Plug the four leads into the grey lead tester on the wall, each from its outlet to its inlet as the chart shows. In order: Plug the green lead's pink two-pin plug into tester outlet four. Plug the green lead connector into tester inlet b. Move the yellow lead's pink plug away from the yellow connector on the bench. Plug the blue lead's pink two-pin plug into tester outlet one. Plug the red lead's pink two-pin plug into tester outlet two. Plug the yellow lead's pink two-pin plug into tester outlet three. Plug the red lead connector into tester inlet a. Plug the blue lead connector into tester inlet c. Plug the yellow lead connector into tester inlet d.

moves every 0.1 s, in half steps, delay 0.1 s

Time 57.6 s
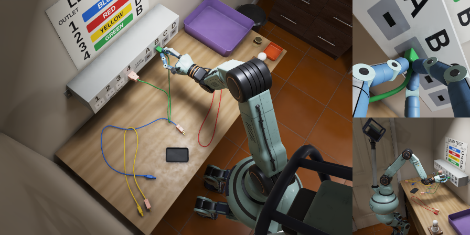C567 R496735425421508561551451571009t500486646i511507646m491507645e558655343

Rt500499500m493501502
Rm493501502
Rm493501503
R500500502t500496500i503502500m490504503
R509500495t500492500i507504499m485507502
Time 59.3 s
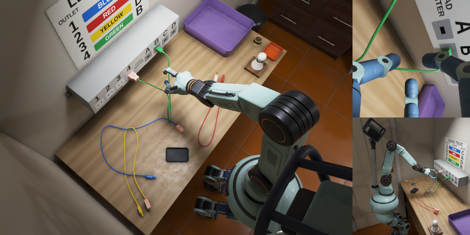C567 R500736384449566555524450583033t500476646i521512647m478513646e572633302

R467546392464486456500
R467546392463486460500
R468548388463484462500
R471548393460484466500
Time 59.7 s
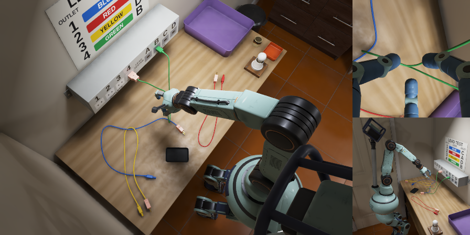C567 R494747360469590530502469595033t500476646i521512647m478513646e568634302

R472548397458484468500
R472550397458482472500
R472552399457482476500
R474554401455484477500
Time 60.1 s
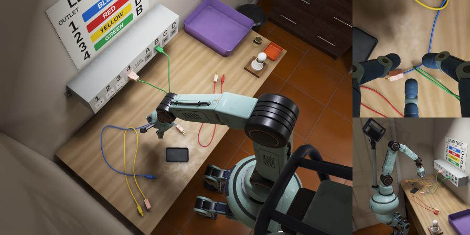C567 R490756339486599503487496599033t500476646i521512647m478513646e557639306

R472556399453484477500
R472554401452484479500
R474556401452484479500
R476558402450484481500
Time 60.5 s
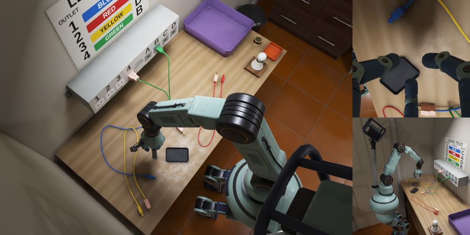C567 R485768312507593465477536590033t500476646i521512647m478513646e539650310

R476558402450484481500
R478558402450484483500
R479558406452486483500
R482552417456488486500
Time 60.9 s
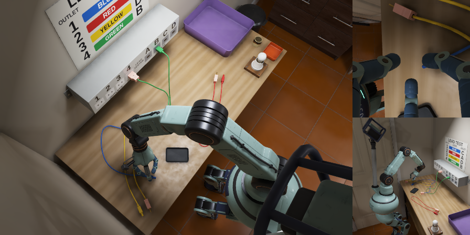C567 R482778292524576439474565571033t500476646i521512647m478513646e521668312

R485544433465490489500
R491534452475494492500
R493524467482496495500
R496514483490500497500
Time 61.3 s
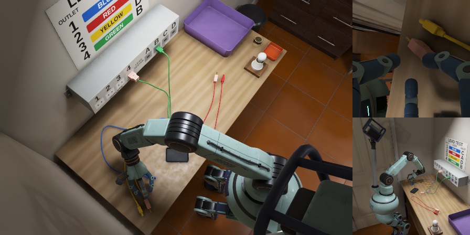C567 R479786277535556425476583551033t500476646i521512647m478513646e512683311

hold
hold
R500500502
hold
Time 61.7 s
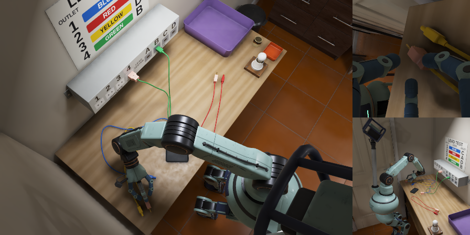C567 R479786276535555424477584550033t500476646i521512647m478513646e511684311

hold
R501510494496496499500
R502522488492494497500
R505530480490496497500
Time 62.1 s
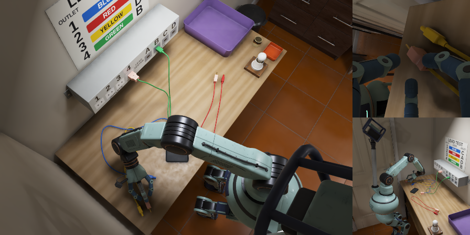C567 R479788275537552423477585547033t500476646i521512647m478513646e510687311

R507530477492498497500
R509524477
R509518481
R506512487
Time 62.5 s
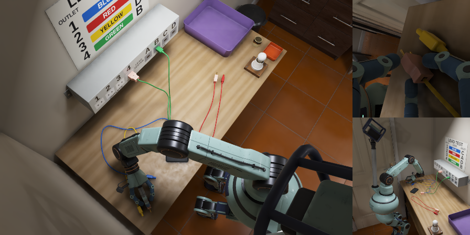C567 R481794270538549422478587544033t500476646i521512647m478513646e507692309

R503508490
hold
hold
Rt500506500i495498500m504497500
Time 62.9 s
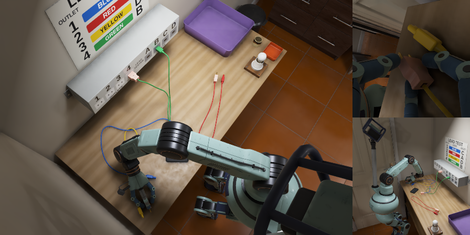C567 R482794269538549422478587544032t500476646i521511647m479513646e507692309

Rt500512500i489495500m510494500
Rt500512500i489495500
Rt500501500i498500500m505497500
Rt500509496i491495495m509495496
